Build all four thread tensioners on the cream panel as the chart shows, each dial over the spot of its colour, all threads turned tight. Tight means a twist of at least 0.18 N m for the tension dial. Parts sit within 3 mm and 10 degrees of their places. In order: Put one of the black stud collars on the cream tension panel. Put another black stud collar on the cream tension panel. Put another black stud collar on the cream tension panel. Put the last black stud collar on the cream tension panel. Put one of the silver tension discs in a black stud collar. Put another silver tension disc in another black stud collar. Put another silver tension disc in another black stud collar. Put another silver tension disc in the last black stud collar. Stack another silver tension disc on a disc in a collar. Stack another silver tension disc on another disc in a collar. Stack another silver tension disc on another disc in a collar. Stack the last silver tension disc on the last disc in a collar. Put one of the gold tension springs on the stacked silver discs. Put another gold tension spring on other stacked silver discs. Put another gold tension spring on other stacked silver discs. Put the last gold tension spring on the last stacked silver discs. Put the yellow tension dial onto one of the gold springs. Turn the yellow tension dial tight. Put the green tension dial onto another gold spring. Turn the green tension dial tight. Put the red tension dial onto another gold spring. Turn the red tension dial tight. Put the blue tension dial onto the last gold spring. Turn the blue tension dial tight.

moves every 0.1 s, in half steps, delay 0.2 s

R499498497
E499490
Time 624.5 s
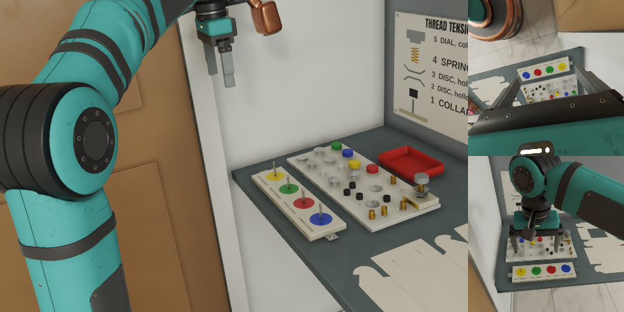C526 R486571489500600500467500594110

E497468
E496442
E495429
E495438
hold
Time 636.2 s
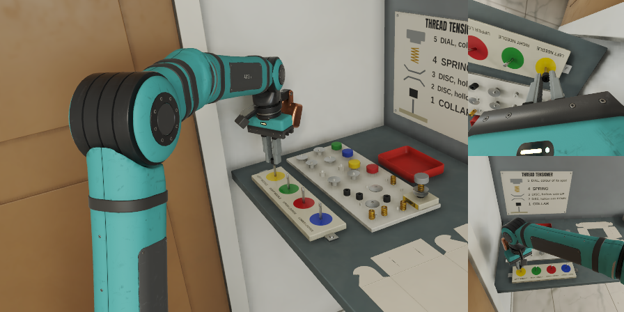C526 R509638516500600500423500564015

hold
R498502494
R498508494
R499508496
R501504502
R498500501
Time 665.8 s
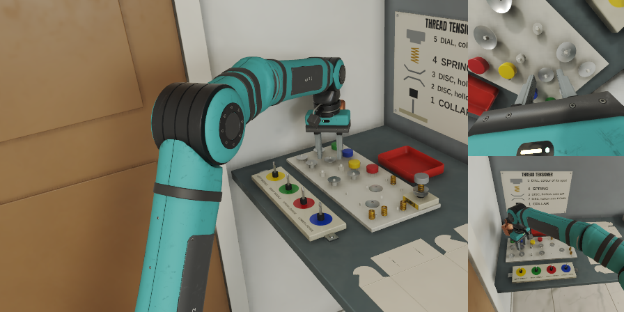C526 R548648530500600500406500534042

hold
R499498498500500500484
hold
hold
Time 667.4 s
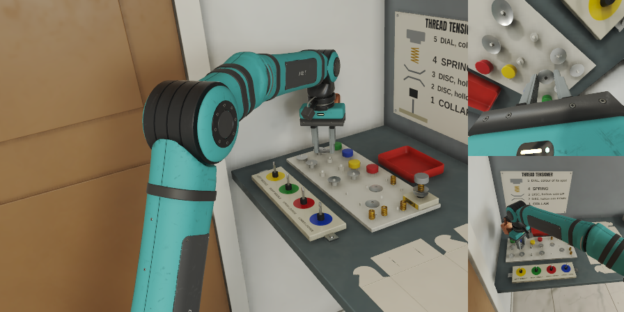C526 R542640528500600500406500534030

R369478453
R375480453
R387486458
R416500468
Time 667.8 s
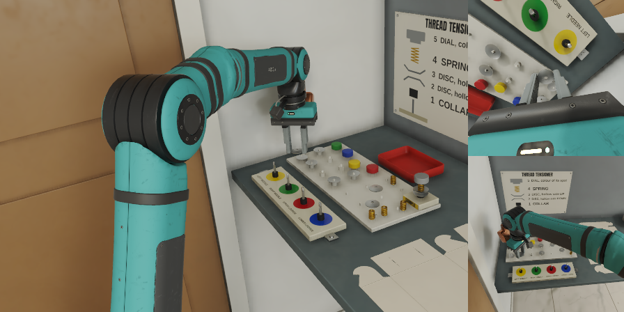C526 R523636521501600500406501534030

R448518480
R475530490
R490532495
R497522497
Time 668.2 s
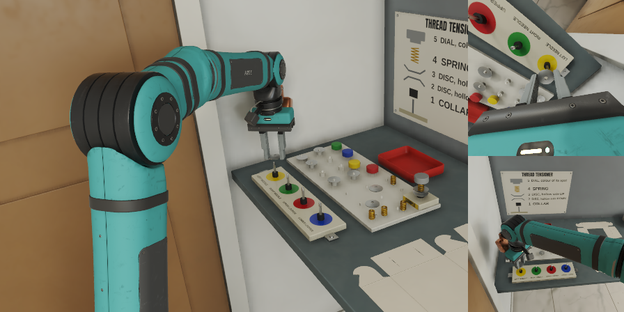C526 R510636517500600500406500534030

R499516496
hold
hold
hold
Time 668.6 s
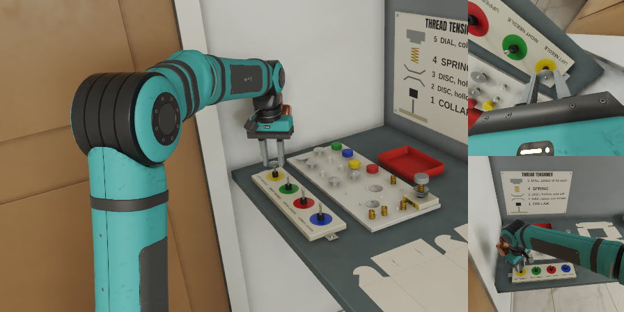C526 R509641516500600499406500534030

hold
R499502496
R499506496
R500506500
R501504502
R499500503
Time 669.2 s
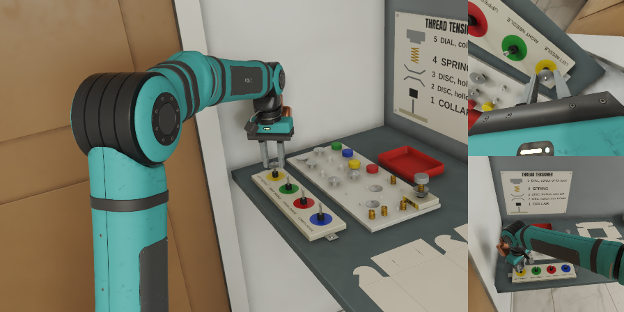C526 R509642516500600500406500534030

R496500499
R499498498502500499500
R501500497
R501510497
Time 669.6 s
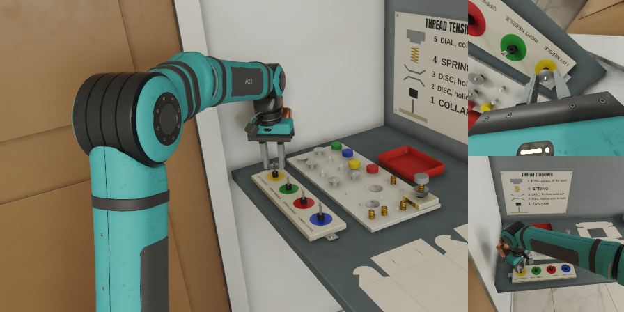C526 R509642516500600499406500534030

R499522496
R499526498
R497524499
hold
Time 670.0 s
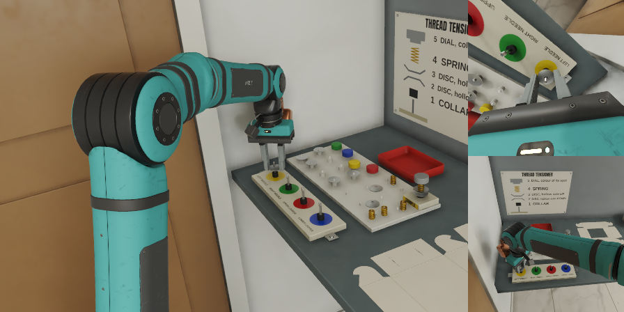C526 R509645516500600500406500534030

hold
hold
hold
R499498498500500500510
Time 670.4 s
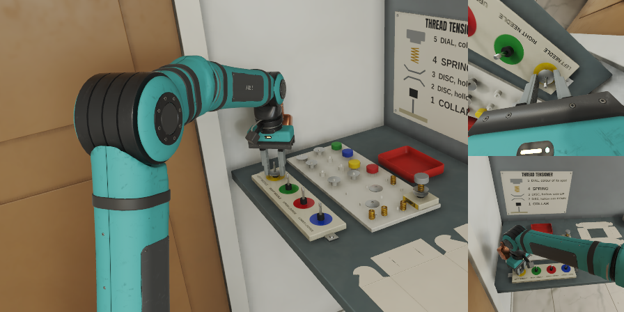C526 R509647516500600500406500534030

R499498498500500500509
hold
hold
R499492496
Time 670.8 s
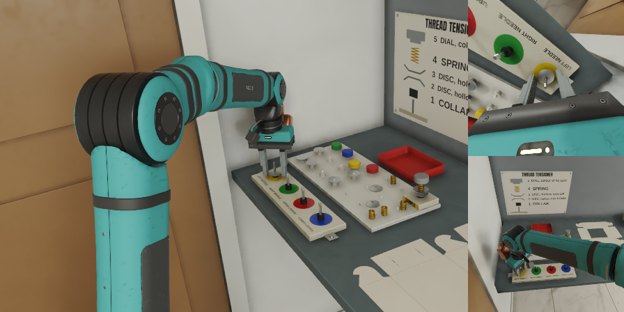C526 R509648517500600500406500534039

R499472496
R502448499500502500500
R512432510500516500500
R527434527500534500503
R550460554500564500500
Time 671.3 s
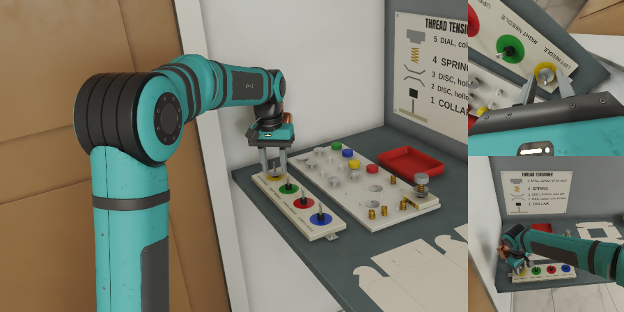C526 R509645516500600500406500534039

R570488576500590500500
R585510590500608500500
R587520593500610500500
R570524574501588499500
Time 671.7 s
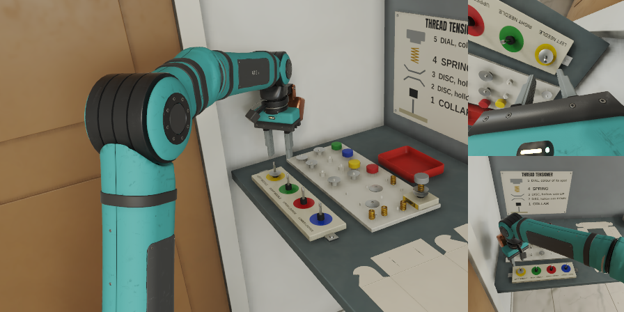C526 R516637523500600500419500558042

R549526551501562498500
R525522525501534498500
R511516509
hold
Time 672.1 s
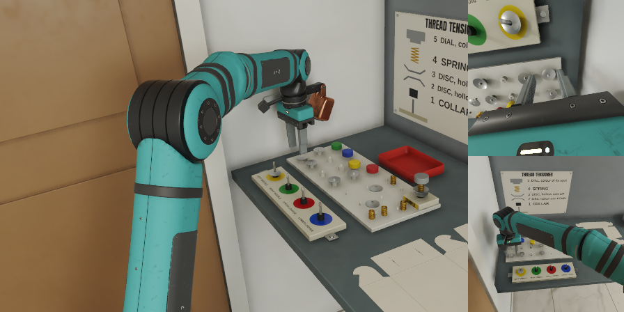C526 R528642537500600500461500592042

hold
hold
hold
R501512498
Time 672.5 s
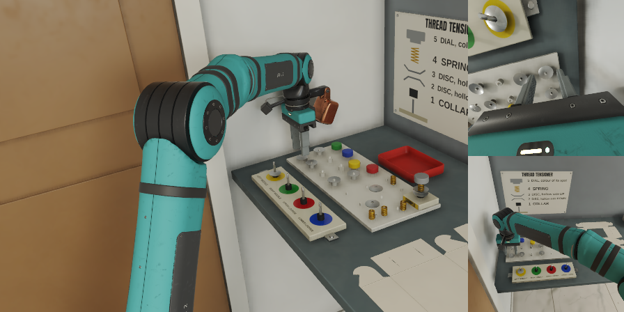C526 R529644538500600500465500594042

R501526498
R501532498
R499524497
R499512497
hold
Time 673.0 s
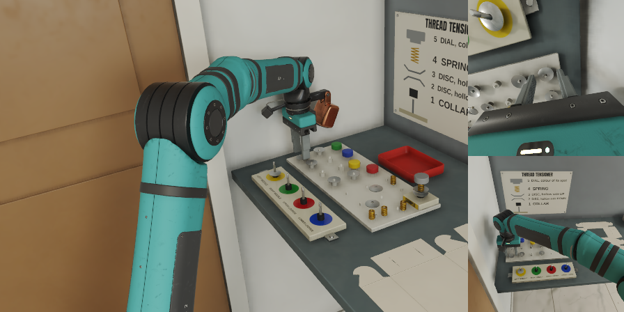C526 R530647538500600500465500594042

hold
R499498497500500500484
hold
hold
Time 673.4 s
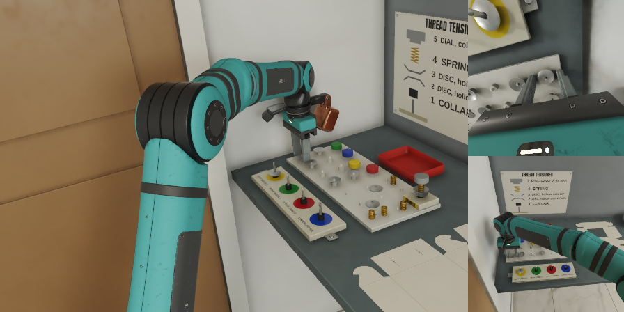C526 R530649538500600500465500594042

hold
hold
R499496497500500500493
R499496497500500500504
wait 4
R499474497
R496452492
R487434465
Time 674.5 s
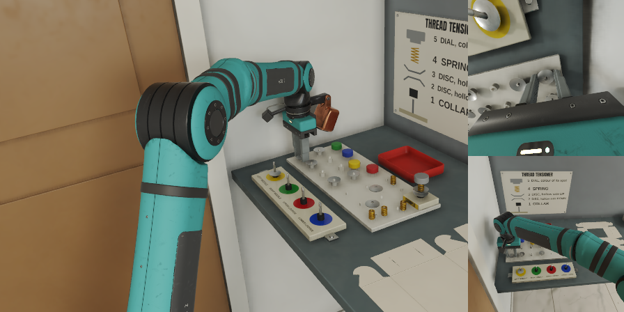C526 R530649538500600500465500594031

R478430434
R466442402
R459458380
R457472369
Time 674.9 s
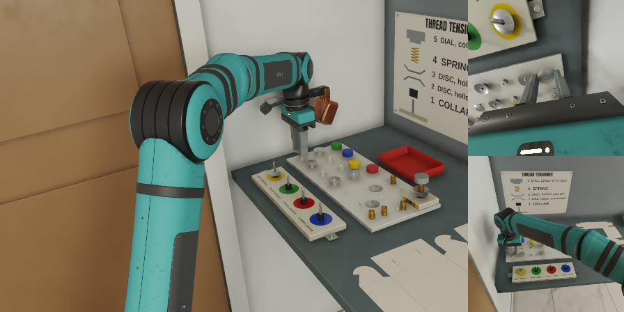C526 R528641534500600500465500594032

R456480366
R457482371
R459486382
R469500412500500500500
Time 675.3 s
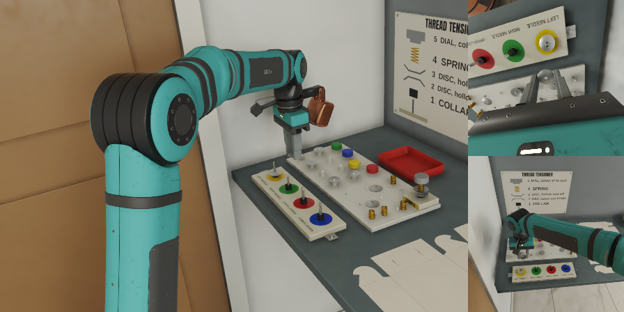C526 R521636512500600500465500594031

R480516444
R491530473
R495532490
R498524495
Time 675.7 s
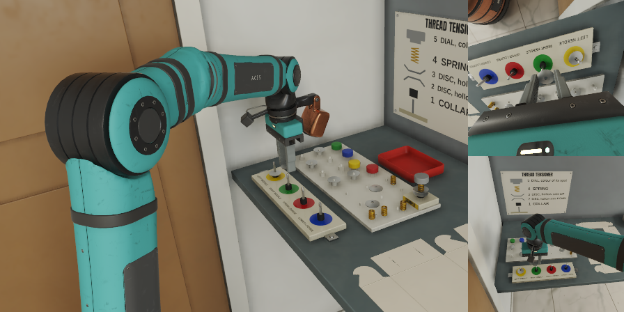C526 R517635499500600500465500594031

R497516497
R499508497
hold
hold
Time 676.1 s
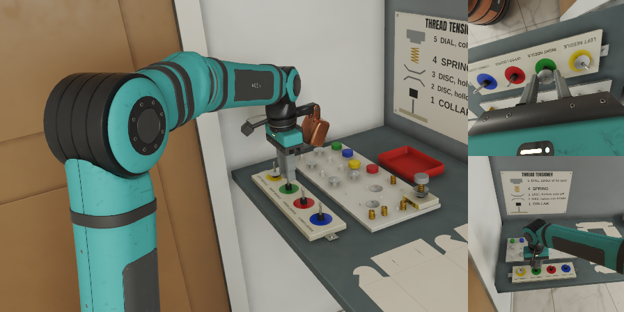C526 R516641498500600500465500594031

hold
R497502497
R497506497
R499508497
R503504499
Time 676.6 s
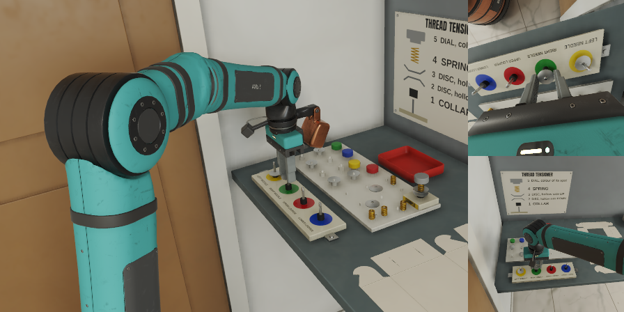C526 R516641498500600500465500594031

R502502501
R499502502
R499500497
R500500494
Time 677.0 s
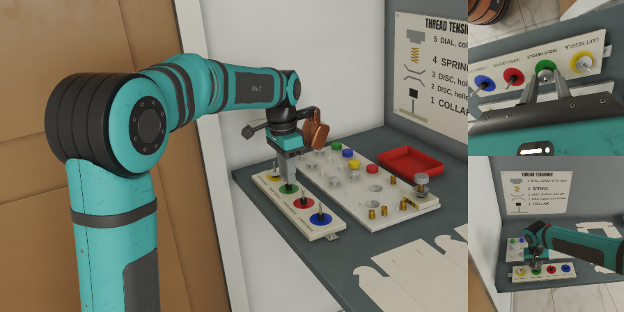C526 R516642498500600500465500594031

R500510496
R499520497
R498524499
R498522499
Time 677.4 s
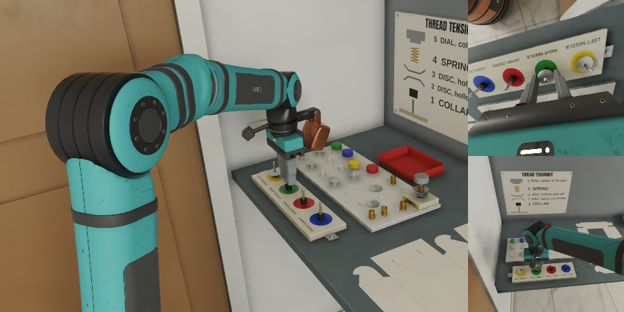C526 R516643498500600500465500594031

R498514499
R499506497
hold
hold
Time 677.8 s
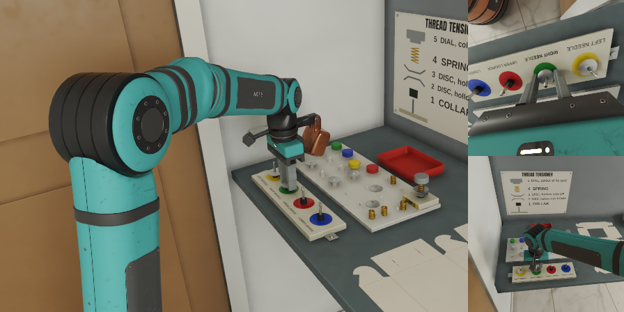C526 R516647498500600500465500594031

R499498497500500500510
R499498497500500500508
hold
hold
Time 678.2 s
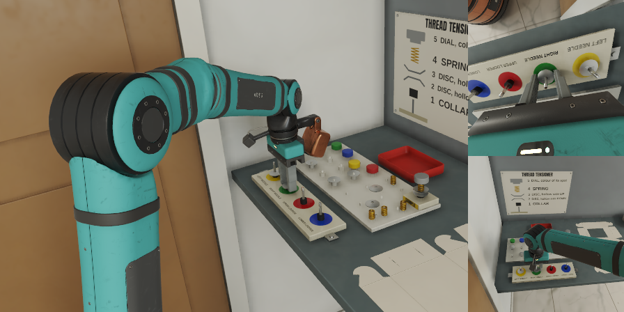C526 R516647498500600500465500594041

R499492497
R499472497
R501450498
R517432496500502500500
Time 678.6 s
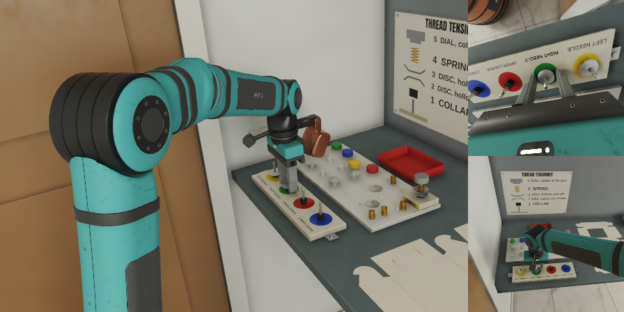C526 R516647498500600500465500594039

R538430491500504500503
R572450484500508500500
R602476477500510500500
R626496474500512500500
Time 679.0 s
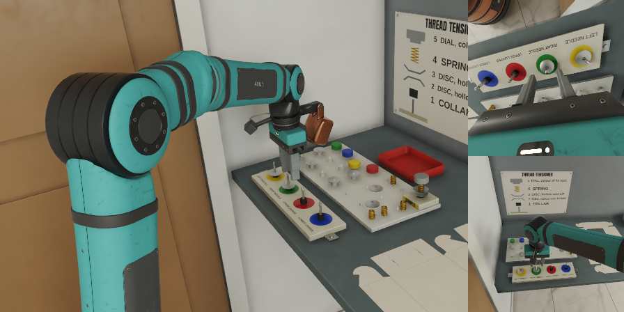C526 R521637497500600500467500594042

R639506471500514500500
R642508469501514498500
R641510469501514498500
R637510469501514498500
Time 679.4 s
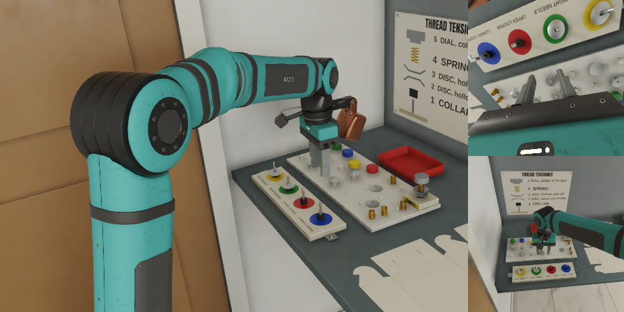C526 R542637493499600500474500596042

R629510473500514500500
R602514477
R571518484500506498500
R537520489500504498500
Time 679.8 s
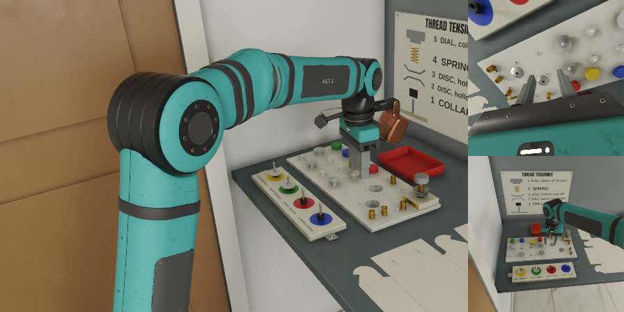C526 R563639489499600500481500598042

R515514495
R505508497
hold
hold
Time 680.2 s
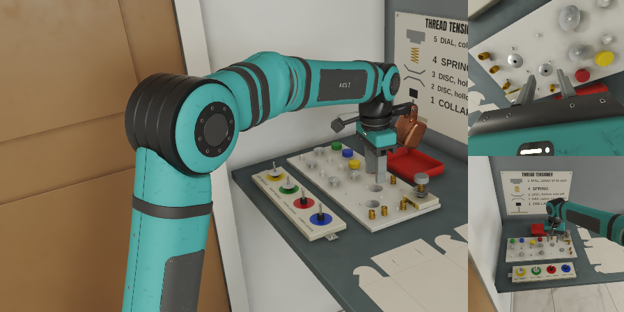C526 R567642488500600500482500598042

hold
R498510498
R498524498
R500534498
R500536498
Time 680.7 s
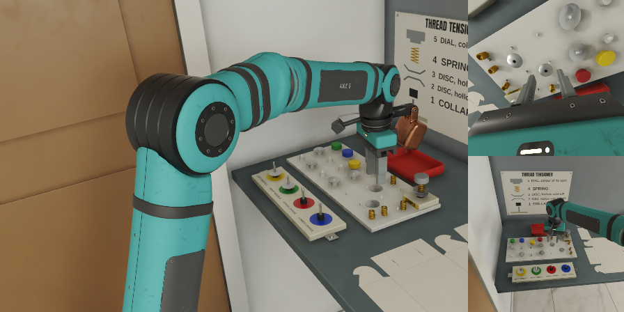C526 R567643488500600500482500598042

R500526498
R498518498
hold
hold
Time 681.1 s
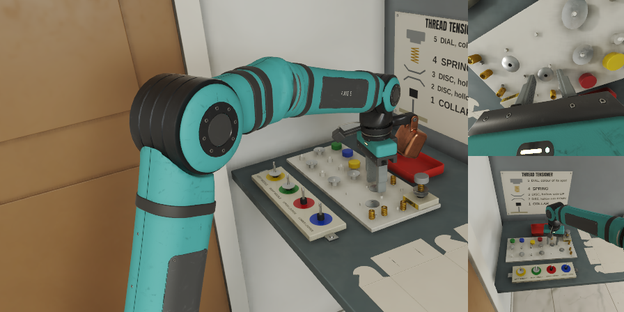C526 R568649488500600500482500598042

hold
R498500498500500500484
hold
hold
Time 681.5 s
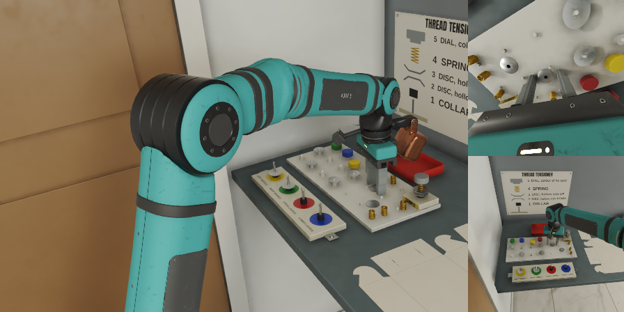C526 R568650488500600500482500598041

hold
R498500498500500500494
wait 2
R496476497
R491452496
R461430491
R428426485
R394440479
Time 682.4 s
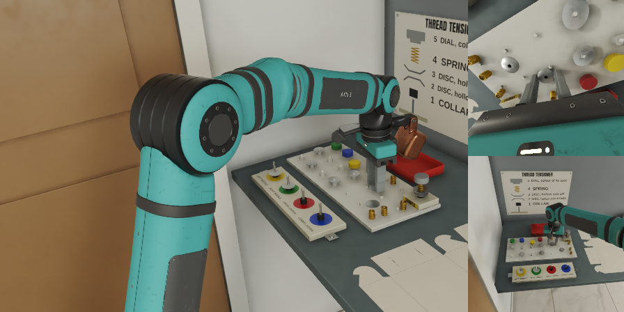C526 R567648488500600500482500598031

R372456475
R361468471
R357474470
R361474471
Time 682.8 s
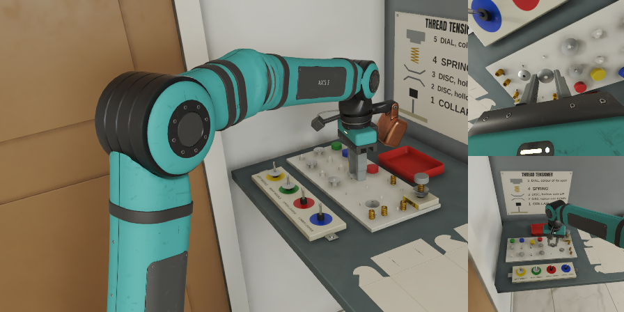C526 R554638486501600500482500598031

R371480473
R400496478
R434514484
R467526492
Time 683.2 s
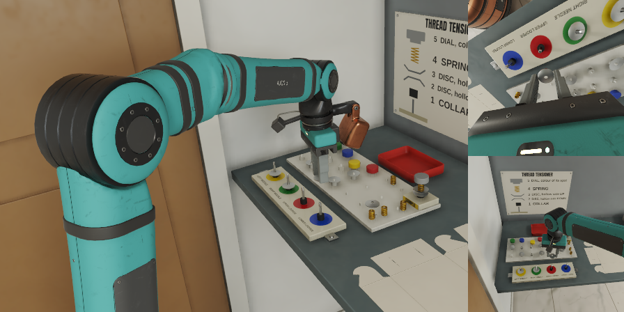C526 R529634481501600500482500598031

R487532496
R494524497
R498518498
hold
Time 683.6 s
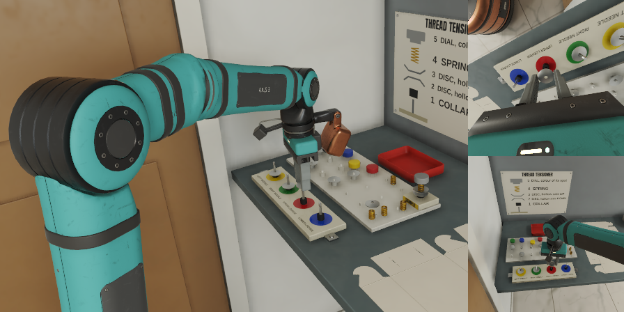C526 R524638480500600500482500598031

hold
R498500498
R498498498
hold
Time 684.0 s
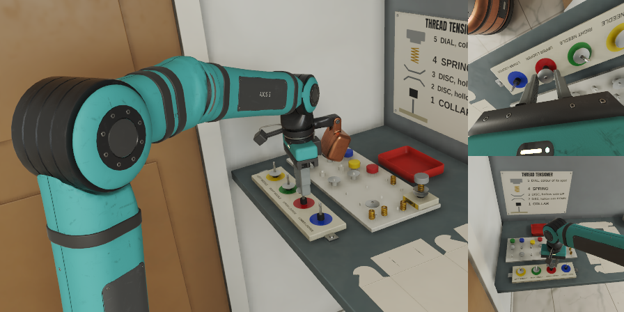C526 R524640480500600500482500598031

hold
R496502497
R496506497
R498506498
R502504498
R502502500
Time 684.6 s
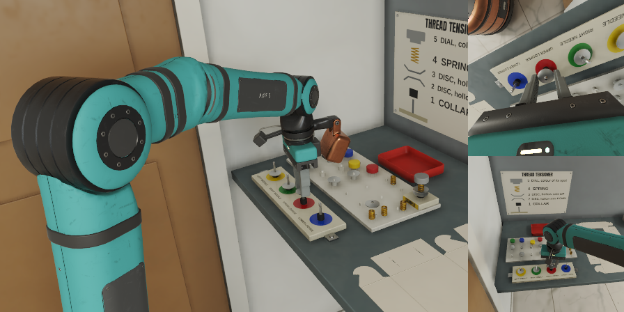C526 R523641480500600500482500598031

R500502502
R498498498
R499500494
R499510496
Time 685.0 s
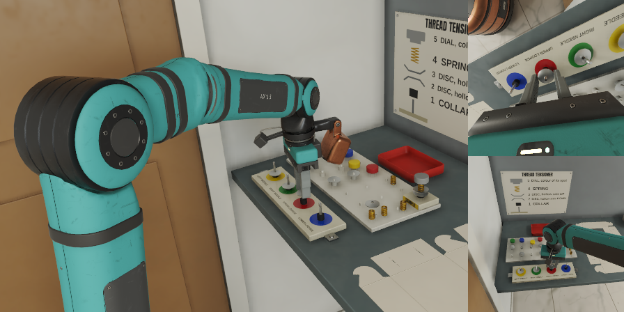C526 R523642480500600500482500598031

R498520498
R498526500
R498522500
R498514498
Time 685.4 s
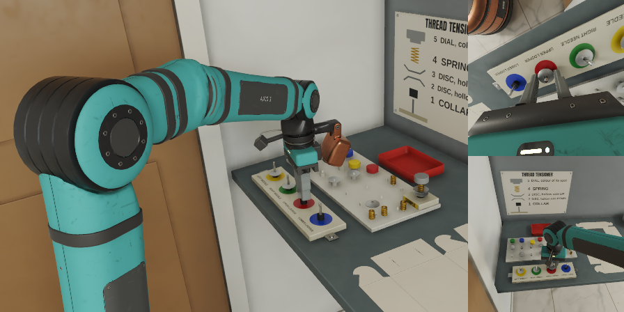C526 R523644480500600500482500598031

hold
hold
hold
R500498498500500500510
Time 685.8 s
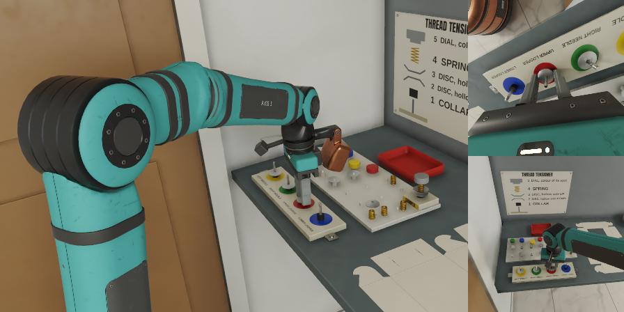C526 R523647480500600500482500598031

R500498498500500500508
hold
R498496498
R498492498
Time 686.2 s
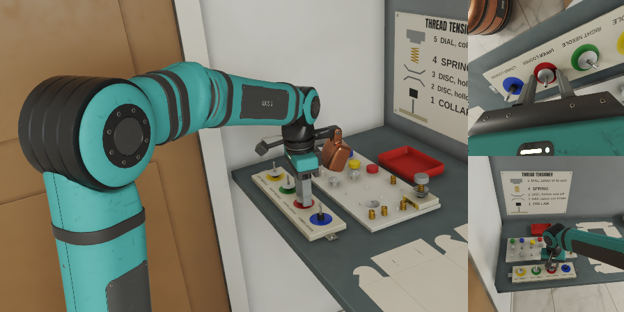C526 R523647480500600500482500598039

R498474498
R500452498
R515436495500498500500
R536436490500494500503
R572456485500490500500
